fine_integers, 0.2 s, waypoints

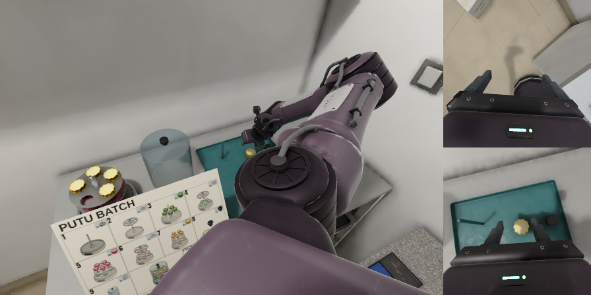R 249 -761 100, 34 -41 -85, -77 -64 0, 60. L 557 263 84, 10 0 -99, 0 -100 0, 110. Base. Head -66 45. Camera 86 -78 749, 28 -65 -70, -92 -40 0
24931,-76086,10013,25472,-11912,7324,5988,55666,26318,8397,-31368,-2,-1642,11000,0,0,0,-11567,7794

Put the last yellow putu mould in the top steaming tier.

24279,-76591,6613,25477,-11973,7295,5988,55731,26376,8349,-31424,-5,-1549,11000,1,-38,1,-11557,7796
